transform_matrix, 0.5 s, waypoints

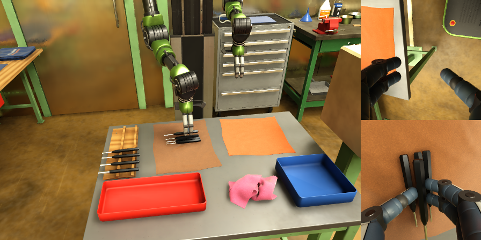R 483 -31 895, 27 4 -96, 95 15 27, 8, tips 0 -12 145, 12 13 146, -12 13 146. L 169 223 1018, 32 0 -95, -95 0 -32, 55, tips 0 37 146, 12 -36 147, -12 -36 147. Base. Camera 1425 -12 1560, -84 -4 -54, -3 100 -4
right matrix: -0.152 0.952 0.265 0.483 0.988 0.147 0.041 -0.031 0.000 0.268 -0.963 0.895; gripper: 0.008; thumb: 0.000 -0.012 0.145; index: 0.012 0.013 0.146; middle: -0.012 0.013 0.146
left matrix: 0.000 -0.946 0.324 0.169 -1.000 0.001 0.004 0.223 -0.004 -0.324 -0.946 1.018; gripper: 0.055; thumb: 0.000 0.037 0.146; index: 0.012 -0.036 0.147; middle: -0.012 -0.036 0.147
base: 0.000 0.000 0.000

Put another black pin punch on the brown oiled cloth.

right matrix: -0.152 0.967 0.205 0.484 0.988 0.148 0.032 -0.027 0.001 0.208 -0.978 0.882; gripper: 0.000; thumb: 0.000 0.001 0.138; index: 0.012 -0.001 0.140; middle: -0.012 -0.001 0.140
left matrix: 0.000 -0.946 0.324 0.169 -1.000 0.002 0.004 0.223 -0.005 -0.324 -0.946 1.018
